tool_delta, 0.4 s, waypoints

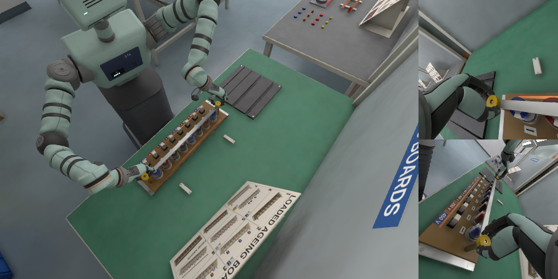R -274 729 226, -1 100 0, 83 1 55, 21, tips 12 23 104, 20 55 106, 5 57 105. L 17 729 568, 0 100 0, -100 0 -5, 21, tips 13 -22 104, 20 -55 105, 5 -55 105. Base. Camera 832, -3 89 46, 100 3 0

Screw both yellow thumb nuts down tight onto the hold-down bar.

R500501500499500607485t502514496i498491497m500493497 L500499499500501606485t501487496i499506498m500506497 B500500500
